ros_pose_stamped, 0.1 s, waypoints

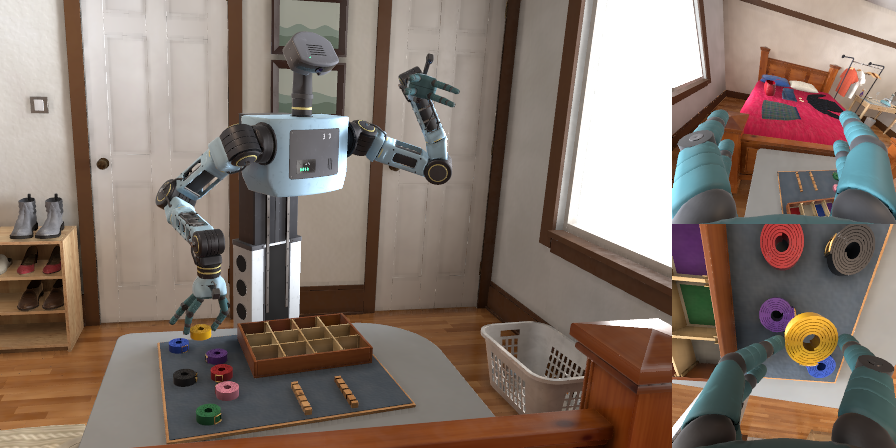R 166 -400 102, -1 0 -100, -33 -94 0, 53, tips 18 -6 130, 19 64 131, -19 92 115, -19 -28 131. L 407 157 711, 80 -59 -13, -56 -80 21, 112, tips 19 66 131, 19 -66 131, -19 -66 131, -19 66 131. Base. Camera 1416 -1171 739, -69 68 -24, 69 72 4
right_pose: {position: {x: 0.1663, y: -0.3996, z: 0.1020}, orientation: {x: -0.986, y: 0.168, z: 0.004, w: 0.001}}
right_gripper: {position: 0.0533}
right_thumb: {thumb_x: 0.0176, thumb_y: -0.0057, thumb_z: 0.1303}
right_index: {index_x: 0.0186, index_y: 0.0637, index_z: 0.1308}
right_middle: {middle_x: -0.0186, middle_y: 0.0919, middle_z: 0.1150}
right_ring: {ring_x: -0.0186, ring_y: -0.0279, ring_z: 0.1310}
left_pose: {position: {x: 0.4065, y: 0.1574, z: 0.7112}, orientation: {x: 0.734, y: -0.158, z: 0.601, w: 0.275}}
left_gripper: {position: 0.1117}
left_thumb: {thumb_x: 0.0186, thumb_y: 0.0661, thumb_z: 0.1310}
left_index: {index_x: 0.0186, index_y: -0.0661, index_z: 0.1310}
left_middle: {middle_x: -0.0186, middle_y: -0.0661, middle_z: 0.1310}
left_ring: {ring_x: -0.0186, ring_y: 0.0661, ring_z: 0.1310}
base: {forward: 0.0000, left: 0.0000, turn_left: 0.000}

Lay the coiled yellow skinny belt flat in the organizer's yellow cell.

right_pose: {position: {x: 0.1813, y: -0.3315, z: 0.1048}, orientation: {x: -0.994, y: 0.108, z: 0.009, w: 0.022}}
right_gripper: {position: 0.0389}
right_thumb: {thumb_x: 0.0177, thumb_y: -0.0014, thumb_z: 0.1282}
right_index: {index_x: 0.0186, index_y: 0.0549, index_z: 0.1335}
right_middle: {middle_x: -0.0186, middle_y: 0.0917, middle_z: 0.1156}
right_ring: {ring_x: -0.0186, ring_y: -0.0283, ring_z: 0.1309}
left_pose: {position: {x: 0.4073, y: 0.1569, z: 0.7109}, orientation: {x: 0.733, y: -0.158, z: 0.601, w: 0.275}}
base: {forward: -0.0001, left: 0.0001, turn_left: 0.000}
